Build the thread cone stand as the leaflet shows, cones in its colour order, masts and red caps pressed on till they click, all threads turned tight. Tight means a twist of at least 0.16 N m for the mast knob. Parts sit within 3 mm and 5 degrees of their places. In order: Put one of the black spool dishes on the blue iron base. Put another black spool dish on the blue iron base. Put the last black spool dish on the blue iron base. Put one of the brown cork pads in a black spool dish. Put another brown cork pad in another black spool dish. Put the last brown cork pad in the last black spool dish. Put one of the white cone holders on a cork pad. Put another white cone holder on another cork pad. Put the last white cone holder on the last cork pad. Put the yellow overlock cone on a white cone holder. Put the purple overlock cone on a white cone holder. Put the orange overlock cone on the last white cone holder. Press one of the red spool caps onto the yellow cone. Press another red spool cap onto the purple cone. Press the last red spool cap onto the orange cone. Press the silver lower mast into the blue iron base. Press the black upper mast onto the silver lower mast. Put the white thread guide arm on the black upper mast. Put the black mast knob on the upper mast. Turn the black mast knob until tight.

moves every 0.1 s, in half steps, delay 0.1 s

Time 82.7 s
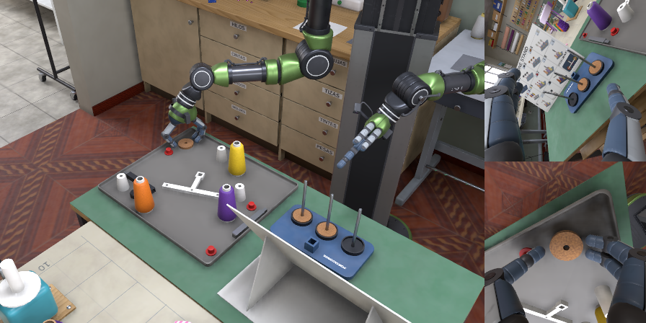C540 R451741566500600500587500549057t500462635i512536636m488537637e551676587 L568701501433529432486586549126t500575645i512426647m488426647e688668564

hold
R502502502t500505494i500496494m500496494
Rt500513494i500488494m500488494
R502504502i500488495m500488495
R500504500t500510498i500489498m500490498
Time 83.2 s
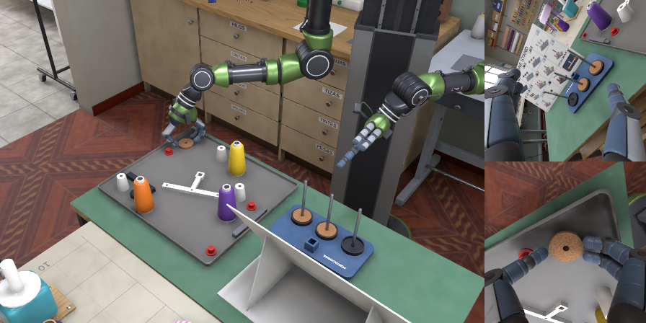C540 R451742567500600500587500549035t500473630i512526631m488526631e551676587 L569701501433529432486586549126t500575645i512426647m488426647e688668564

R500504500t500511500i500488500m500488500
R500504500t500502499i500499499m500498499
Rt500504498i500497498m500497498
Rt500506496i500495496m500495496
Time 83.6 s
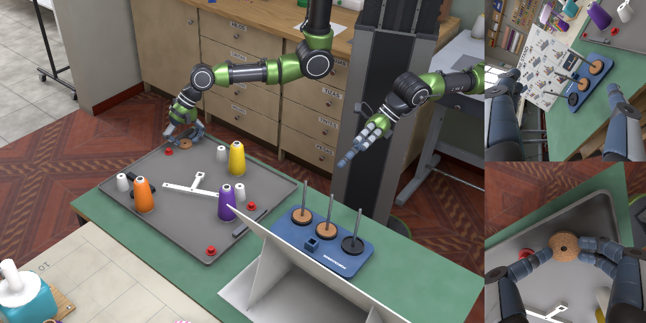C540 R451742566499600500587501549034t500474630i512526631m488526631e551676587 L569701501433528432486586549126t500575645i512426647m488426647e688668564

hold
Ri500495498
R502496502
R502488502
R502476502
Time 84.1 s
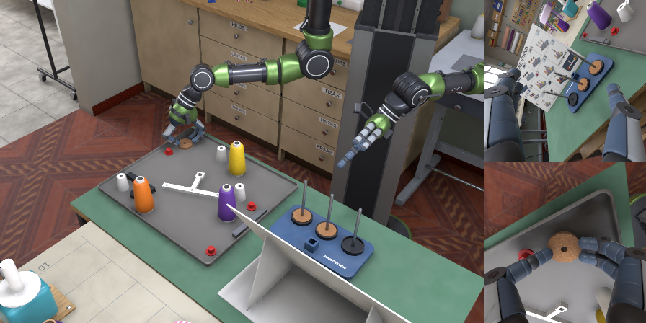C540 R451741567500600500587500549034t500474629i512526631m488526631e551676587 L569701501433529432486586549126t500575645i512426647m488426647e688668564

R500464500
R502446500
R502428500
R502414500
